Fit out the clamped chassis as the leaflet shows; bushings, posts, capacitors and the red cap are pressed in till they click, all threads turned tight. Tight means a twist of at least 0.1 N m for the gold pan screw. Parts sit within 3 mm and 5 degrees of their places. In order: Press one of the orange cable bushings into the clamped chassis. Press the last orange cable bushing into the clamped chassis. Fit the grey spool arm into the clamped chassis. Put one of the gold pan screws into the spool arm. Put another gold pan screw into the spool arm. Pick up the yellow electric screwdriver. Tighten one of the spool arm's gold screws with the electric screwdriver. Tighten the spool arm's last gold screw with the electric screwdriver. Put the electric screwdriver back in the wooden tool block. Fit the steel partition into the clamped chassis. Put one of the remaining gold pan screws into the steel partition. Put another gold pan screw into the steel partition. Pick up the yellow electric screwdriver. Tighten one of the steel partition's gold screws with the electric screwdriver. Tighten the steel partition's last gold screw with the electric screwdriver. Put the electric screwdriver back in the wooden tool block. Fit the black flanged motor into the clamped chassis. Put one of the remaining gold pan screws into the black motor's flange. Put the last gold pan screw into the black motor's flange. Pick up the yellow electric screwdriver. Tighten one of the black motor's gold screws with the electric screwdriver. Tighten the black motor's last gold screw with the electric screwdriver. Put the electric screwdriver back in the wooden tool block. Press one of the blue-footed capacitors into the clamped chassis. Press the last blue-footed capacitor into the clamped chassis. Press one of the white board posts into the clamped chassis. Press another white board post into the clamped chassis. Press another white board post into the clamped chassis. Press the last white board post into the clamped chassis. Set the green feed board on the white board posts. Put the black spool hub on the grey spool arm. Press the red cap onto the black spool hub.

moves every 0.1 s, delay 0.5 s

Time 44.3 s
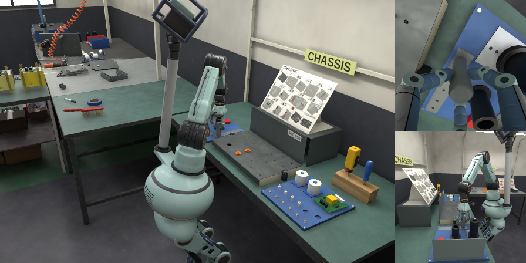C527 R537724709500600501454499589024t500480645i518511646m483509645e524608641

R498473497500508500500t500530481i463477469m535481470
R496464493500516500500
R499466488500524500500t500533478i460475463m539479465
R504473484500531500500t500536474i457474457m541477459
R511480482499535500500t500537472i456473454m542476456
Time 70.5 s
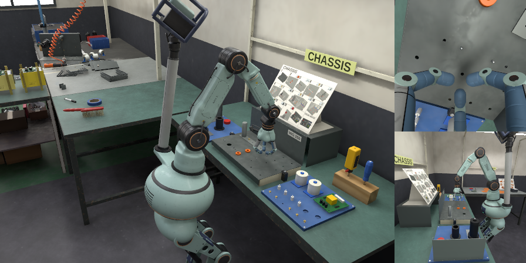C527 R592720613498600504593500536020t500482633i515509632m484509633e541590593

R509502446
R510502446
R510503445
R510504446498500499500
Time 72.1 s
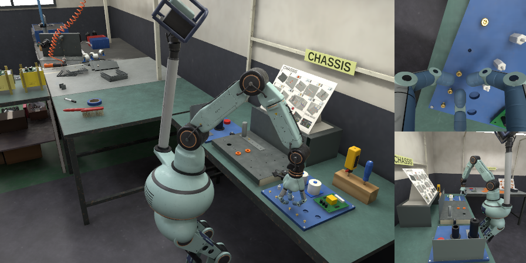C527 R606734531499600500593500536020t500482633i515509632m484509633e560604559

R501509499
R501512498
R501513498
R500510499
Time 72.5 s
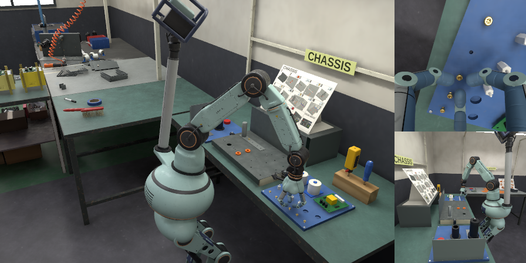C527 R606736531500600500593500536020t500482633i515509632m484509633e561604559

R500506500
hold
hold
Rt500505500i496497500m504498500
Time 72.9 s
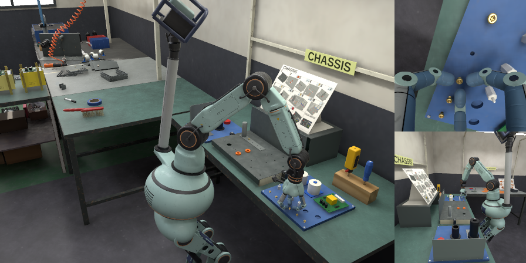C527 R606741531500600500593500536020t500482633i515509632m484509633e563607558

hold
Rt500505500
Rt500504501i496498501m504498501
Rt500504501i496498501
Rt500504501m504498501
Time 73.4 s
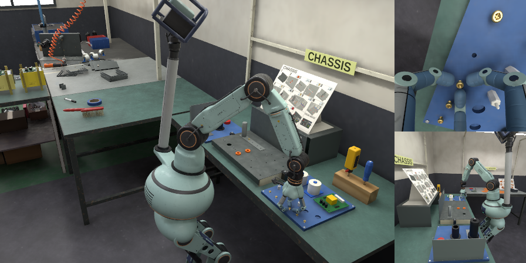C527 R606742531500600500593500536020t500482632i515509632m484509632e564608558

R500502500t500500498i499499498m502499498
Rt500501497i497498496m504498496
hold
Rt500502499i497498498m503498498
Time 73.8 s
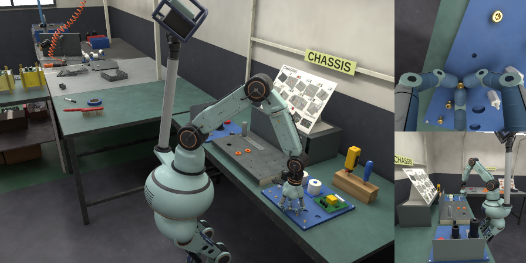C527 R606742531500600500593500536009t500488632i511506632m489507632e564608558

Ri497499499m502499499
hold
hold
R500497500
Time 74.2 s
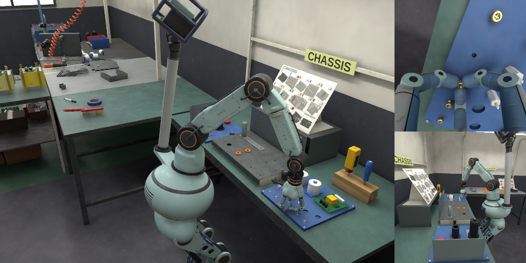C527 R606742531500600500593500536007t500489632i510506632m490506631e564608558

R500492500
R500488500
R500485502
R499482511
R498479523500499500500
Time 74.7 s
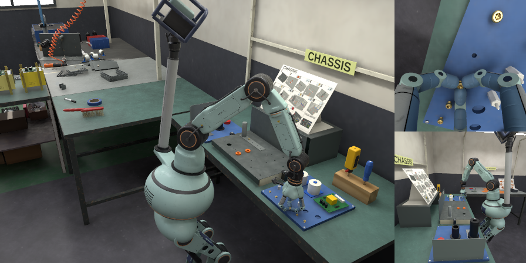C527 R606742531500600500593500536007t500489632i510506632m490506632e564608558

R496480537
R495483547500499500500
R495487553500498500500
R495491554
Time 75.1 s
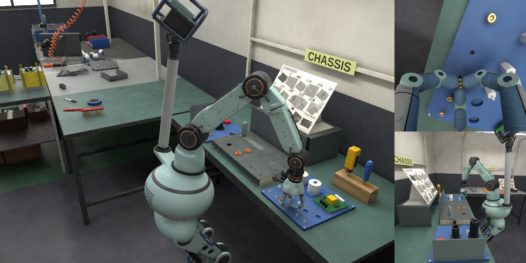C527 R606735532500600500593500536007t500489632i510506632m490506632e560604560

R495494553501499500500
R494495554501498500500
R495495554
R495495553501499501500
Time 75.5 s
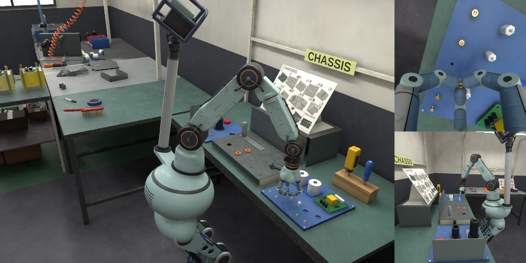C527 R604728552500600499593500538007t500489632i510506632m490506632e554597571

R495494553501498501500
R495493554
R495492554501499500500
R495492553501499500500
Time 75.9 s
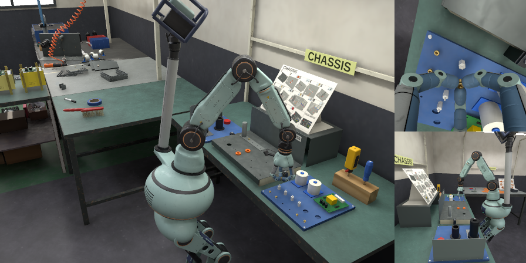C527 R602725572501600499592500540007t500489632i510506632m490506632e549593582

R495492554
R495492554500498500500
R495492554
R495494553501499500500
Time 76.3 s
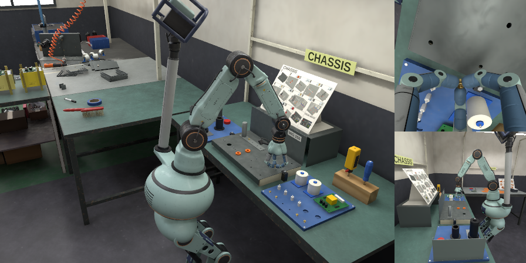C527 R599722599500600500591500542007t500489632i510506632m490506632e545592590

R495496553501499500500
R495498552
R496505551501499500500
R496512545501498500500
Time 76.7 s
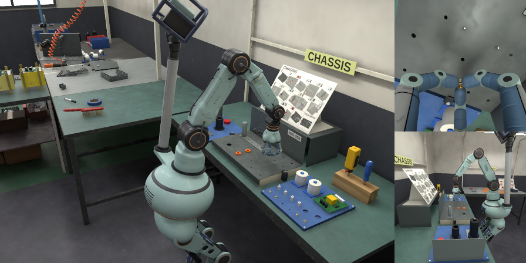C527 R597718623500600499590500544007t500489632i510506632m490506632e543592598

R497518530
R499521515
R500520506
R500516501
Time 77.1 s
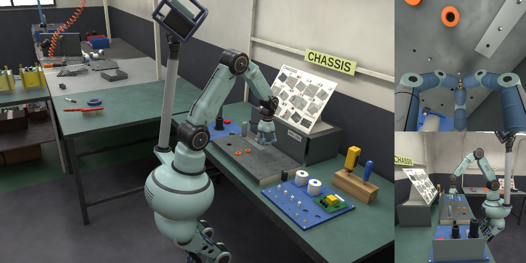C527 R595718643501600499590500544007t500489632i510506632m490506632e544596608

R500509500
hold
hold
Ri497498498m502498499
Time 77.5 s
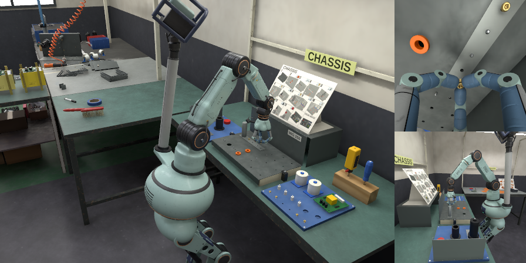C527 R594727655500600500589500546007t500489632i510506632m490506632e548602615

hold
R501501499
R501503499
R501504498
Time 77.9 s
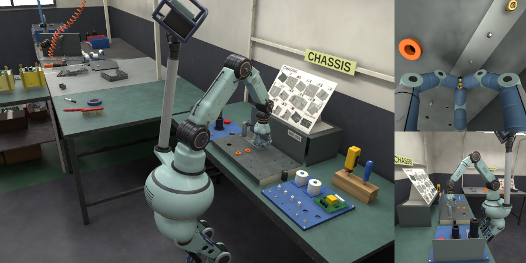C527 R594729655501600500589500546007t500489632i510506632m490506632e549603615

R502505498
R502505499
R501505500
R499504500
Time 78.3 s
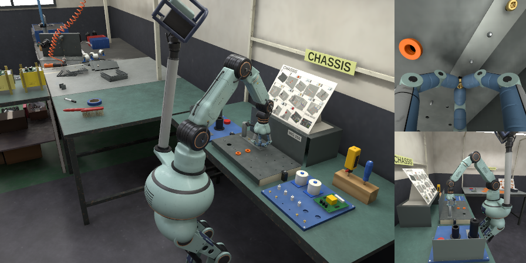C527 R594729655501600500589499546007t500489632i510506632m489506632e549603616

R499503500
R499503500
R500503500
R500503500
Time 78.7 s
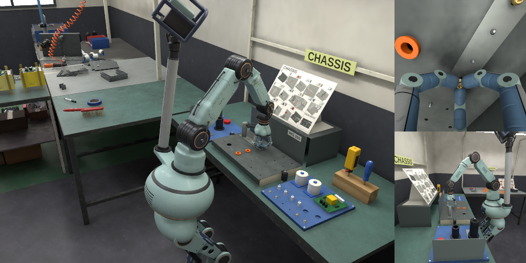C527 R595731654501600500589499546007t500489632i510506632m489506632e550604616

Rt500501499i498499498
R500501500t500501500i499500500m501500500
Rt500499500i501501500m499501500
Rt500497500i502501500m498501500
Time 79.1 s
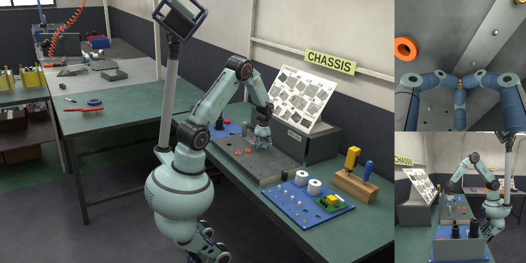C527 R595733654501600500589499546007t500489632i510505632m489505632e551605616

Ri502501500
hold
R500499500
R500496500m500501500
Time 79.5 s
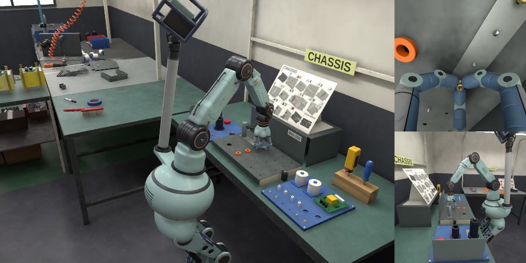C527 R595733654501600500589500546008t500488632i510506632m489506632e551605617

R500493500i501500501
R500492500t500499501
R500492500
R500495500
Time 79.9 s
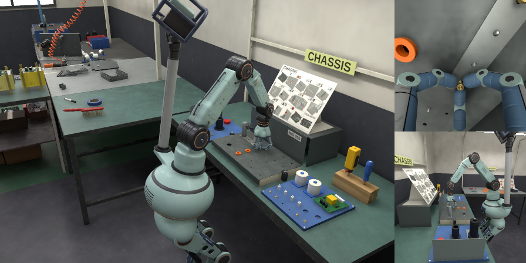C527 R595733654501600500589500546012t500486632i512507632m487506632e551605617

Ri500501500
hold
hold
R500500501500493500500t500497500i503502500m497502500
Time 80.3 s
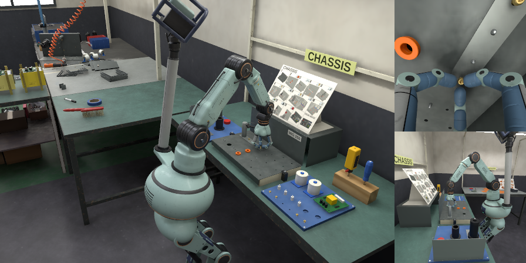C527 R595730654501600500589499546013t500485633i513507633m487507632e549603615

R500500501500486500500
R499500500500478500500t500497500i503501500
R499500500500471500500
R500500501500469500500
R500500501500469500500
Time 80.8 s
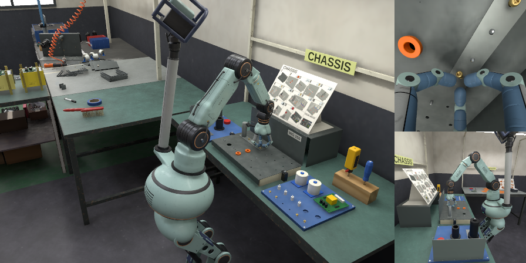C527 R595729654501600500587499549015t500484633i513508633m487508632e549603615

R499500501500469500500
R499500500500469500500
R499500500500469500500
R500500500500470500500
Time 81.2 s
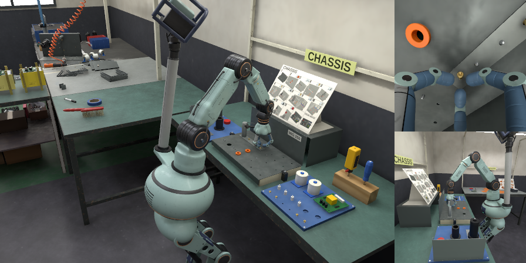C527 R594729654501600500566500575021t500481633i516509633m484509632e549603615

R500502501500476500500
R500505500500484500500
R500505500500492500500
R500504500
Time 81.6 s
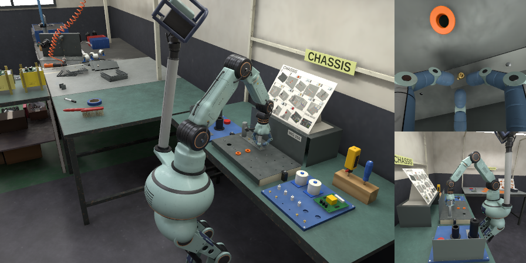C527 R594729655501600500524500597021t500481633i516509633m484509632e549603616

R500503500
hold
hold
hold
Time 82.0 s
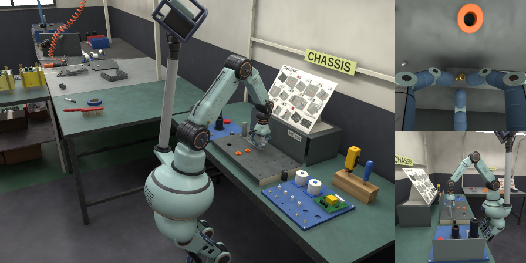C527 R594731655501600500493500600021t500481633i516509633m484509632e550604616

R499501499
R499502498
R500502498
R501502498
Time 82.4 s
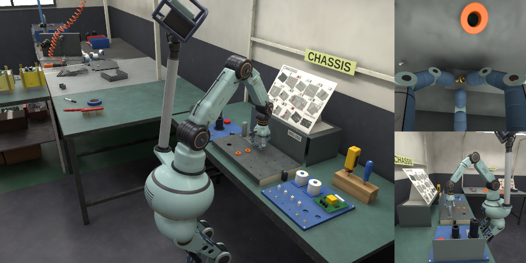C527 R594732655501600500492500600021t500481633i516509633m484509632e550604616

hold
R501501499
R502500499
R502499499
R501498500
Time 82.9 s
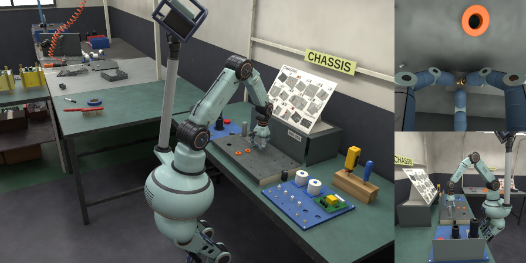C527 R594732654501600500492500600021t500481633i516509633m484509632e550604616

R501498500
R501499500
R501499499
R502498499
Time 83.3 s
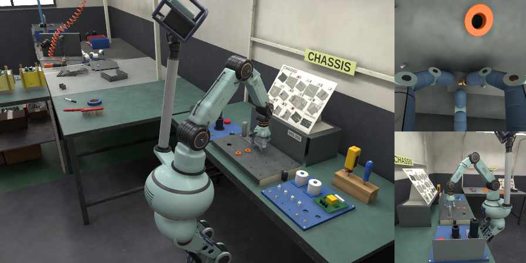C527 R595733653501600500492500600021t500481633i516509633m484509632e550605616

hold
R501499500
R501499500
hold
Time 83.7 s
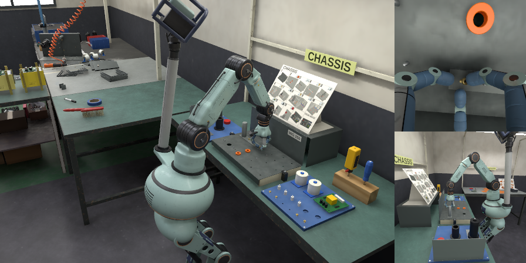C527 R595732653501600500492500600021t500481633i516509633m484509632e550604616

hold
hold
R501500500
hold
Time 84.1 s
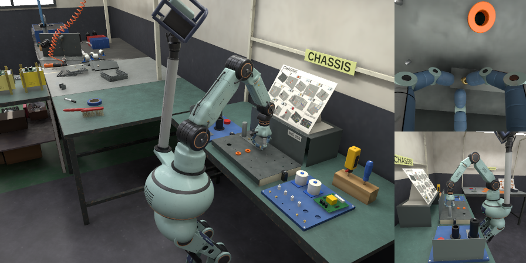C527 R596731653501600500492500600021t500481633i516509633m484509632e550604616

R502499499i499500500
hold
R502499499
R502500500
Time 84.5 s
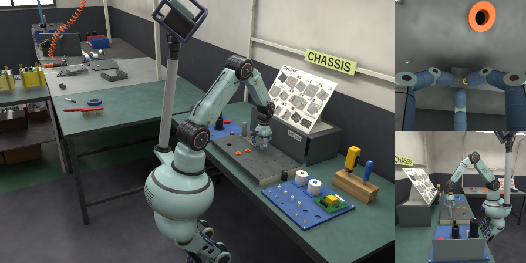C527 R596731653501600500492500600021t500481633i516509633m484509632e550604615

R502500500
hold
hold
hold
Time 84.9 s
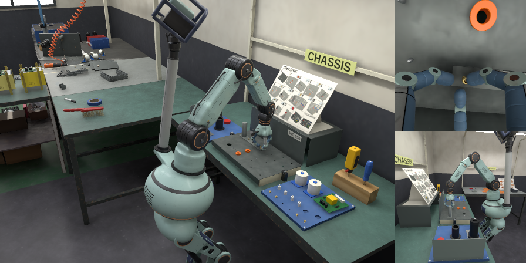C527 R596731653501600500492500600021t500481633i516509633m484509632e550604615

hold
Ri501500500
hold
R499500501
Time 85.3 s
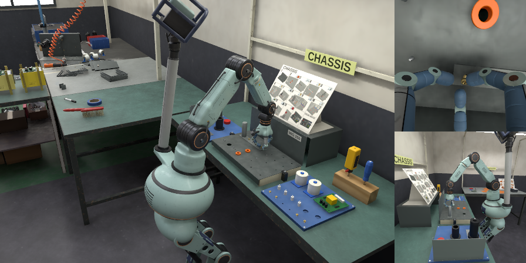C527 R597731653501600500492500600021t500481633i516509633m484509632e551604615

R498500502
R498500502
R498501502
R499503502
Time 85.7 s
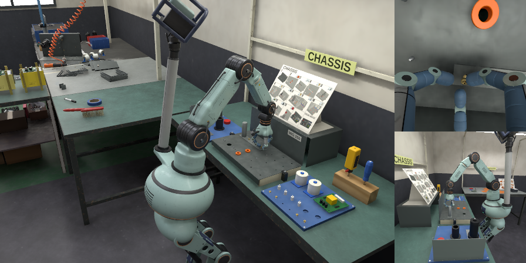C527 R597731653501600500492500600021t500481633i516509633m484509632e551604615

R499504501
R499504501
R500503500
hold
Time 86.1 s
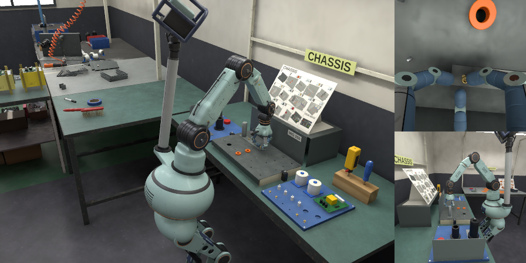C527 R596731654501600500492500600021t500481633i516509633m484509632e550604616

R500500500
Rt500505500i495498500m504498500
hold
Rt500505500i495498500m504498500
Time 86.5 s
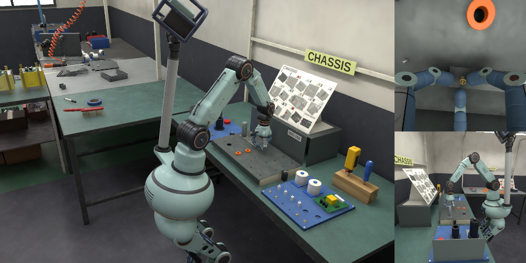C527 R596732654501600500492500600021t500481633i516509633m484509632e551605616

Rt500505499i500500499m504497500
Rt500504500i501500499m504497500
Rt500504500m504497500
Rt500504500m504498500
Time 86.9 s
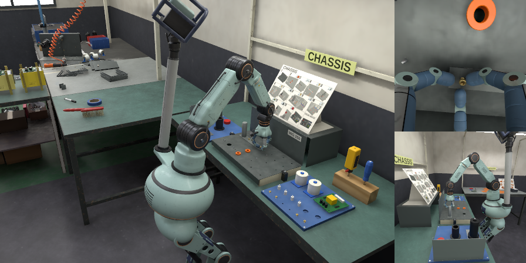C527 R596732654501600500492500600014t500485633i514508633m487508632e551605616

Rt500500499m504498500
Rt500499500m504498500
Rt500502499i497498498m502499498
Rt500504498i496497497m503499496
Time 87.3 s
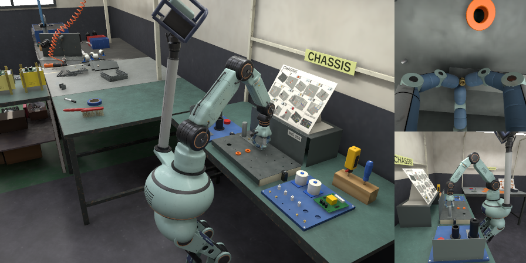C527 R596732654501600500492500600009t500490633i515509633m492505633e551605616

Rt500503498i496498498m502499497
Rt500502499
Rm502499499
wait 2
R500499500
R500497500t500502498
R499496500
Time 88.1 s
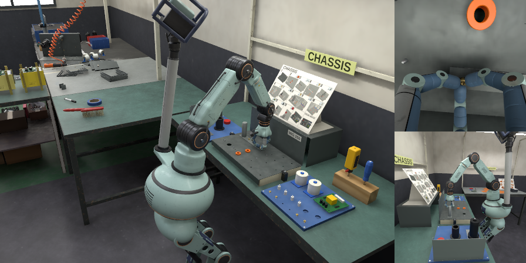C527 R596732654501600500492500600006t500491633i514508632m493504632e551605616

R498497500
R497497500t500503498
R497498501m503498498
R498500501i498499498m504498497
R498501501t500504498i498499499m505498497
hold
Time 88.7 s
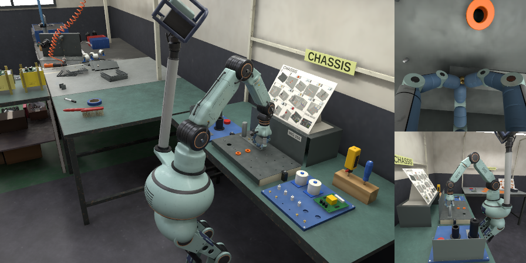C527 R596731654501600500492500600005t500491632i512508632m493504633e550604616

hold
Rt500502499m503499498
Rt500500499i501500500m501500500
Rt500498500i503502500m498501500
Rt500496500i504503500m496502500
R499501500i501501500
Rt500496500i499499500m497502500
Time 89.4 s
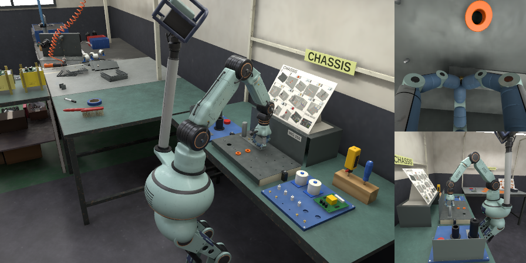C527 R595731654501600500492500600004t500491633i510506630m492504633e550604616

Ri499499502m497502500
Ri500500502m498502500
R500499500i501500502
R500497500m500501499
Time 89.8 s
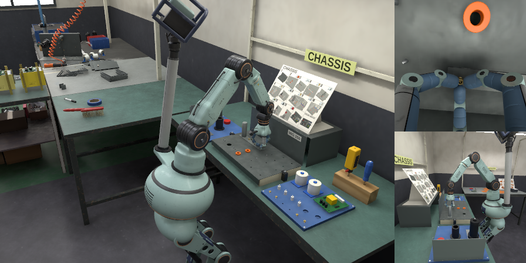C527 R595731654501600500492500600011t500487633i512508630m489505633e550604616

R500495500
R500494500i501500500
hold
R500498500
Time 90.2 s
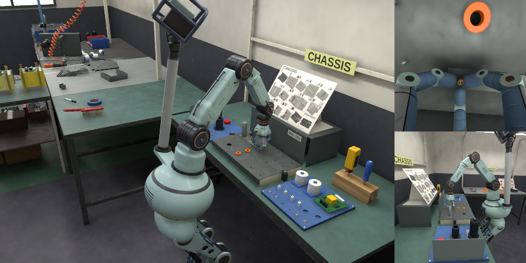C527 R595731654501600500492500600014t500485633i512507632m486508633e550604616

hold
hold
hold
R500495500
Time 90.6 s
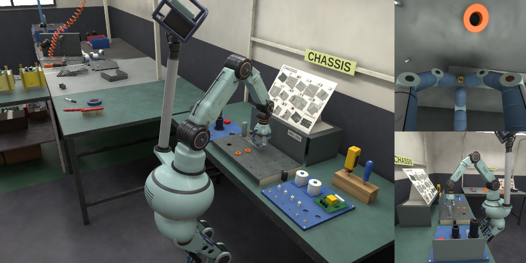C527 R595729654501600500492500600014t500485633i513507632m487508632e549603615

R500488500
R501481498500501500500
R502477494501502500500
R507472484502506500500
R512470473504510500500
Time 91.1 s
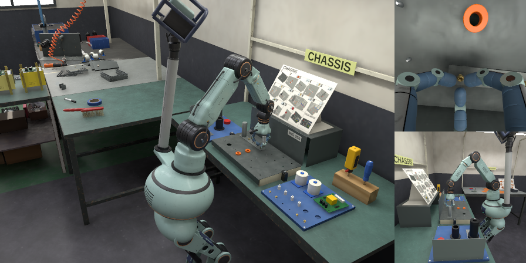C527 R595729654501600500492500600014t500485633i513507632m487508632e549603615

R517471465505512500500
R521473461506513500500
R524475461506514500500
R525476462506513499500
